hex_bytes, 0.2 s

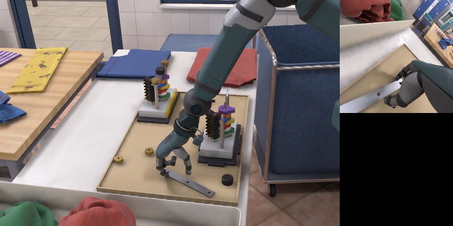R -21 775 954, 23 97 -2, -97 23 12, 32, tips 15 14 125, 15 79 125, 6 44 74. Base. Camera 805, -3 52 86, 100 5 0

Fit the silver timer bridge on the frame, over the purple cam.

7247BA8108048838EBABA800800800800800800800800800800800800
